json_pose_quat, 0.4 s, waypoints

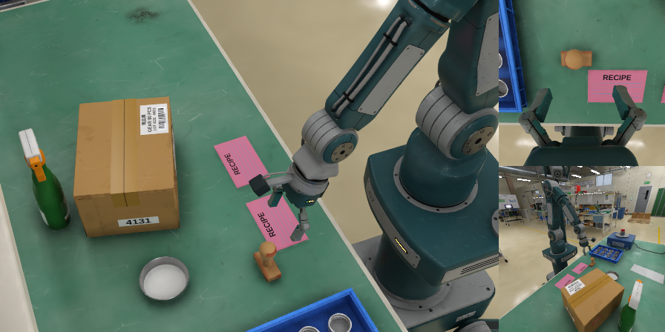R 371 38 113, 37 4 -93, 11 -99 0, 70. Camera 658 623 1038, -23 -60 -77, -94 35 0
{"arm": {"position": [0.371, 0.038, 0.113], "rotation": [0.009, -0.980, -0.056, -0.189], "gripper": 0.070}}

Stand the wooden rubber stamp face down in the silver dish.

{"arm": {"position": [0.408, 0.053, 0.051], "rotation": [0.015, -0.979, -0.067, -0.190]}}
